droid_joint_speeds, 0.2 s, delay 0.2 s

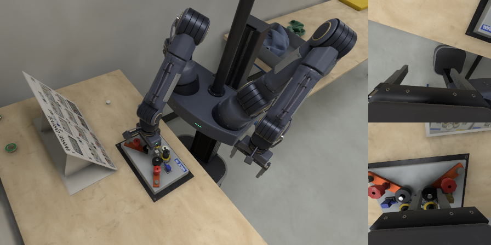R joints -55 59 -40 103 27 38 18, 418 -14 913, 0 0 -100, -21 -98 0, 37. L joints -10 -5 -36 138 -32 41 -2, 241 331 994, 0 0 -100, 0 -100 0, 110. Torso joints 586. Base. Camera 834 376 1791, -55 -33 -77, -65 75 15

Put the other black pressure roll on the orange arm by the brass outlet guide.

[0.00, 0.00, 0.00, 0.01, -0.01, 0.00, 0.00, 0.57, 0.00, 0.00, 0.00, 0.00, 0.00, 0.00, 0.00, 0.00, 0.000, 0.000, 0.000, 0.00]
